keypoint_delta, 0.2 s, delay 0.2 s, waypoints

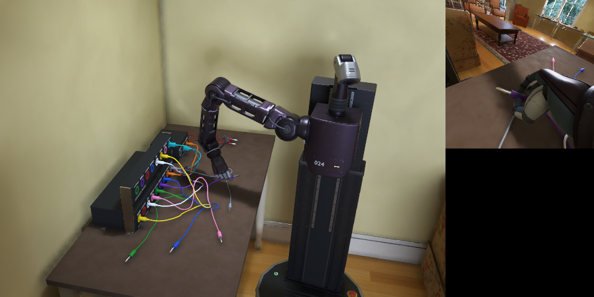R 42 1009 1560, 41 91 8, 17 0 -98, 2, tips 15 29 90, 17 50 91, 5 37 53, -9 36 47, -18 35 43. Base. Camera 1054, 1 48 88, 100 -1 0

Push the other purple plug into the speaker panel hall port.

R501479499500500497498500505t503519489i502482488m500499501r500501500l500500500 B500500500
